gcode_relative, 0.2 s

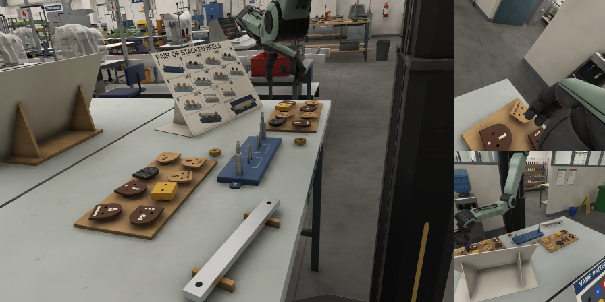R 271 -532 114, 0 1 -100, -94 -35 0, 76, tips 20 11 149, 31 105 150, 8 107 150, -13 48 79. Base. Camera 33 754 368, 33 -87 -38, -94 -33 -7

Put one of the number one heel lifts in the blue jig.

G91 G1 X-8.0 Y-14.9 Z-13.2 A-0.2 B-0.2 C-4.9 S79.4
M100 (thumb) 0.0 -4.4 0.0
M100 (ring) -1.0 0.0 1.1
